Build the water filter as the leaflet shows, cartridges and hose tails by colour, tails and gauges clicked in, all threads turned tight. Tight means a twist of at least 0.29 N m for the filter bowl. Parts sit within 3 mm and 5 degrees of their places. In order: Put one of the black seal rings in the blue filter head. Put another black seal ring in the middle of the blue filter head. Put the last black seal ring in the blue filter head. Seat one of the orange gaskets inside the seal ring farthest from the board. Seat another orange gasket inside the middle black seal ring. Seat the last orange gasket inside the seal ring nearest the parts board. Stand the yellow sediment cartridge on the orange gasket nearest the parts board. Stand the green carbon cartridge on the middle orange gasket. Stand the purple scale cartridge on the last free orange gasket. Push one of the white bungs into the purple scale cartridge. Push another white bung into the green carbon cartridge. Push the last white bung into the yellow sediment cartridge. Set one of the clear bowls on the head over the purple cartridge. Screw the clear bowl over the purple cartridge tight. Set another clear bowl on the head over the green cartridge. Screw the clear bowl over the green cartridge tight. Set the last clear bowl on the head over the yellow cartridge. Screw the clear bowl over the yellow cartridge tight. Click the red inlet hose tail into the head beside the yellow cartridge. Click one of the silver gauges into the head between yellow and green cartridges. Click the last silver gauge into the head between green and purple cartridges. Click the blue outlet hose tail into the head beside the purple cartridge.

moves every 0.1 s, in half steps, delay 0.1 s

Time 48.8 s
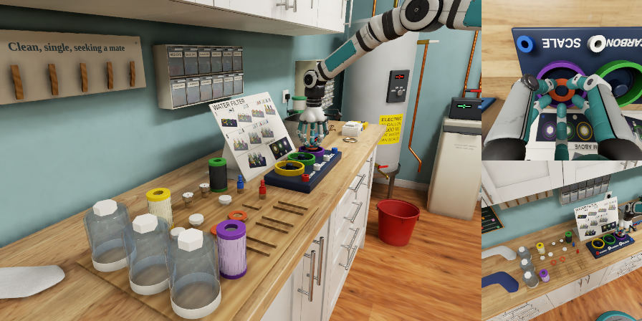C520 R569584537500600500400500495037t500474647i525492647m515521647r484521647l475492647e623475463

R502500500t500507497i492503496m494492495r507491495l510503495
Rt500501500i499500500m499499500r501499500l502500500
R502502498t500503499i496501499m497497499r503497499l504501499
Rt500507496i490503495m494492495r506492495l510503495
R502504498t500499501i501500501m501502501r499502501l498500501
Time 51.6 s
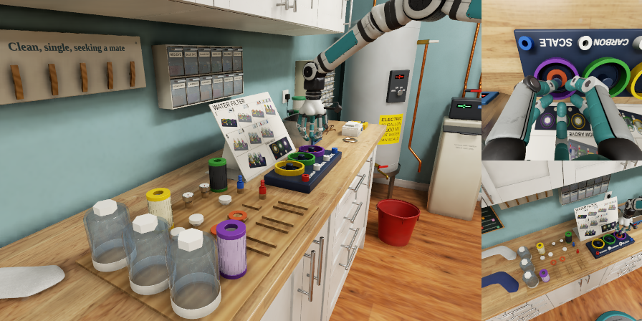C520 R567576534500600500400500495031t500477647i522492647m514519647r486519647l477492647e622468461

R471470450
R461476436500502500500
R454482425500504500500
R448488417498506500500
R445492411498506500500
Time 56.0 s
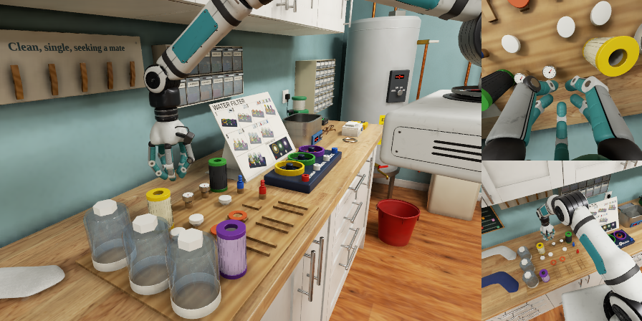C520 R448574437500600500402500519031t500477647i522493647m514519647r486519647l478492647e530457404

hold
hold
hold
hold
hold
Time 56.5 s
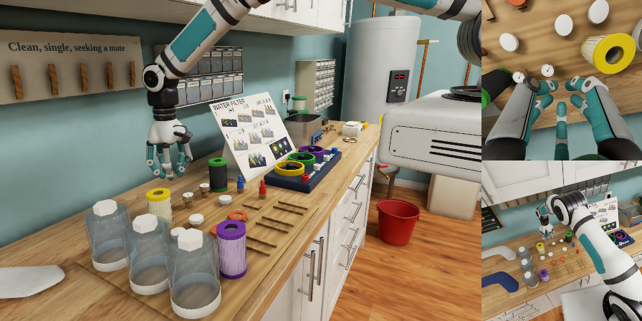C520 R448574438500600500402500519031t500477647i522493647m514519647r486519647l478492647e528458404

hold
hold
R514500497t500497500i502499500m501502500r499502500l498500500
R526502493t500494500i506498500m503505500r497505500l495499500
R547506489t500491500i509497500m505508500r495507500l491497500
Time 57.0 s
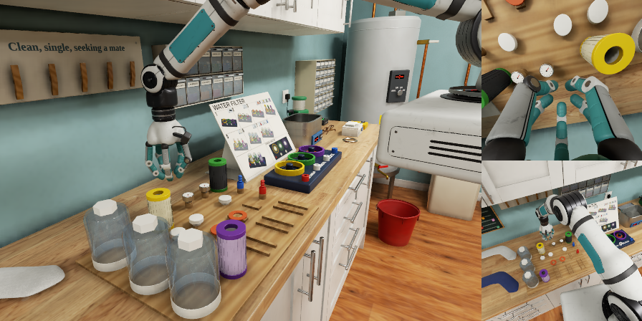C520 R448574437500600500402500519031t500476647i522492647m514519647r486519647l477492647e528457403

R567510482t500490500i511497500m506509500r494509500l489497500
R583516476t500492500m505507500r495507500l492497500
R590518473
R592520471500502500500
R592522469
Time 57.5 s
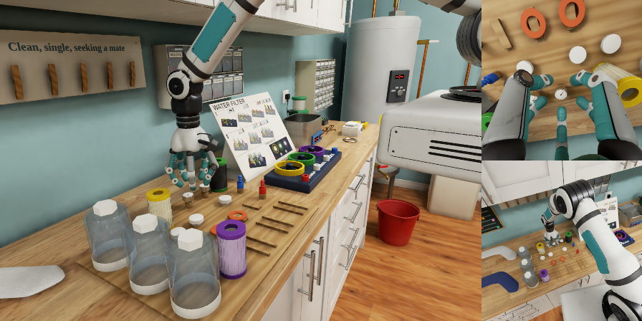C520 R466579432500600500402500519056t500464647i534489647m521529647r479529647l466489647e535445402

R588522469
R582520470
R569516476
R555512481
R537508488
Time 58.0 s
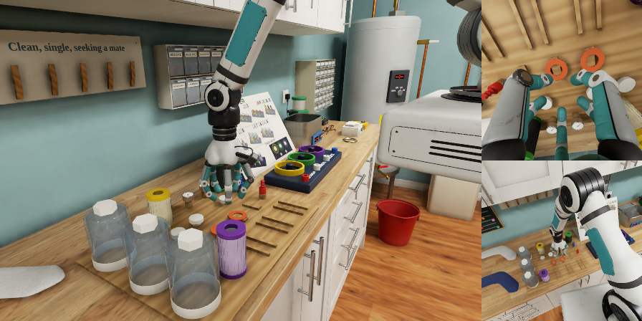C520 R488585424499600500402499520057t500463647i535489647m521530647r479530647l466489647e540437400

R525504491
hold
hold
R502498500
hold
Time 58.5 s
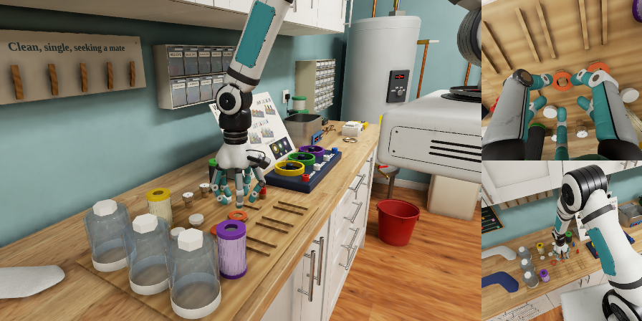C520 R494586422500600500402500520057t500463647i535489647m521530647r479530647l466489647e542435400

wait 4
R502514500
R502530500
R502544500
R502550500
R504540498
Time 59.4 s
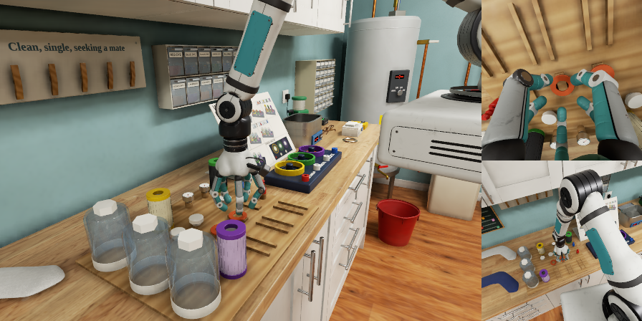C520 R493592422500600500402500520057t500463647i535489647m521530647r479530647l466489647e538440401

R502524500
hold
R504500500
hold
hold
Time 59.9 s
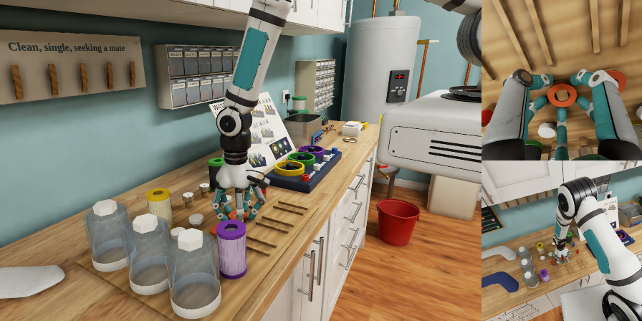C520 R494599422500600500402500520057t500463647i535489647m521530647r479530647l466489647e535445403

R502498500t500502500i498500500m499498500r501498500l502501500
Rt500506500i495501500m497496500r503496500l505502500
R502498500m497496500r503496500
Rt500503499i497501499m498498499r502497499l503501499
Rt500504498i496502498m498497498r504494497l504501498
hold
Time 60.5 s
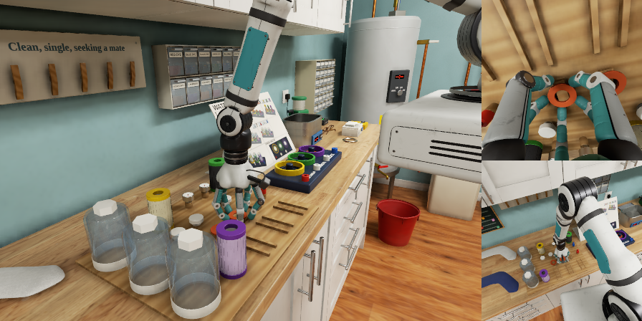C520 R494599422500600500402500520052t500466648i531490647m519526647r480529647l470490647e535445403

Rt500504498i498501499r503495498
hold
hold
R502486498
R502468500
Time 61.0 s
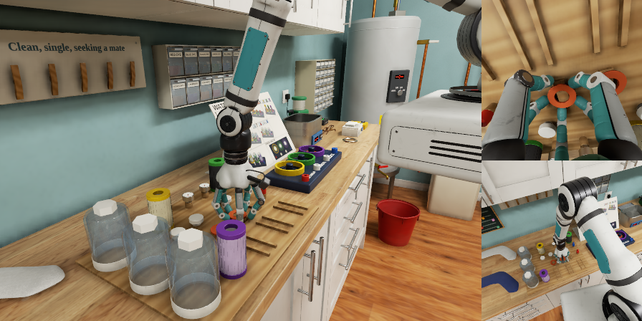C520 R494598422500600500402500520050t500466646i530490646m518525645r480527646l471490646e535445403

R506446504
R511430513t500502500i497501499m498497499r502497499l504502499
R522430529
R533442548
R546456567500496500500
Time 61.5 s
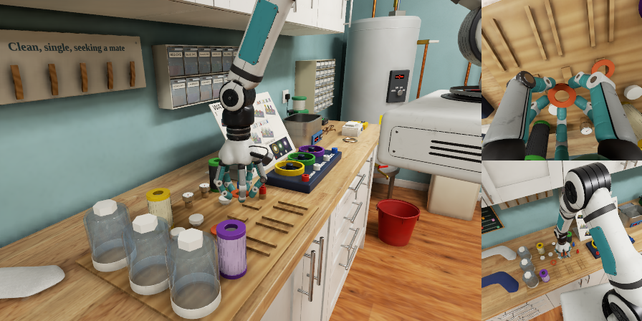C520 R497583426500600500402499520044t500470646i529490646m518524645r483524645l472490646e543434401

R554466581500492500500i497501499
R559476585500490498500l503501499
R561484587500488498500
R559488589500486500500
R559490589500486500500
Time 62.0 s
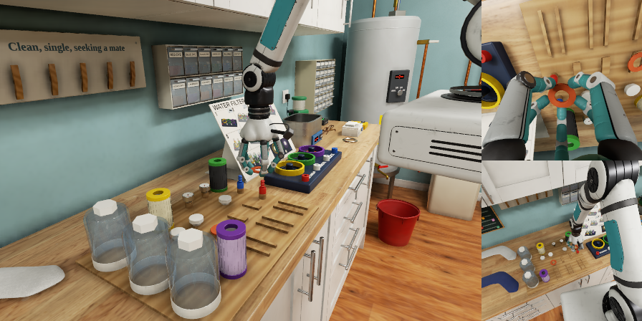C520 R511576448500600500401500511044t500470646i529490645m518524645r483524645l472490646e555429410

R561492587502486500500
R561494587502486500500
R561498587502488498500
R559500589500490498500
R559502589500492500500
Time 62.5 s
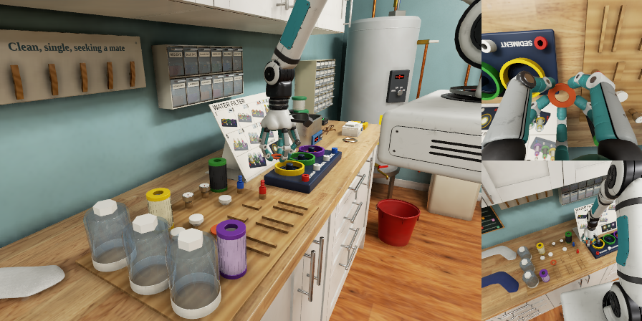C520 R528575473500600500400500499044t500470646i529490645m518524645r483524645l472490646e564431422

R559506589502494500500
R559510587
R559512585
R557516585500498500500
R556518581
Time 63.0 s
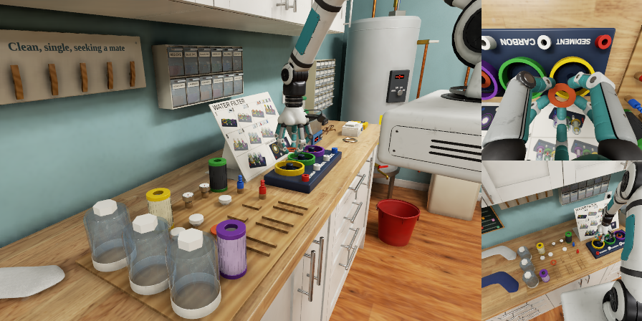C520 R544578497500600500400500495044t500470646i529490645m518524645r483524645l472490646e572438434

R548518569
R537514554
R526508535t500501499m499499500
R515504519
R508502506
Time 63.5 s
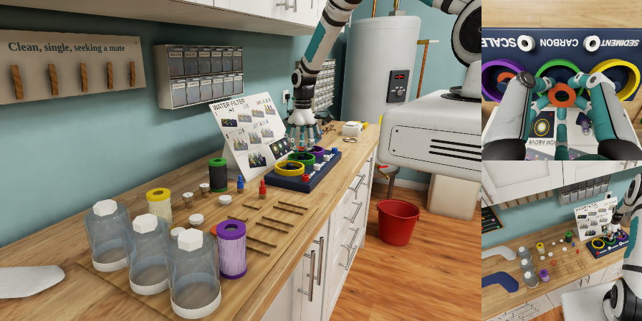C520 R554582513500600499400500494044t500470645i529490645m518524645r483524645l472490646e578448444

Rm498498499l502502499
R500496500502500500500
Rt500501500i498502499
R500498498
hold
hold
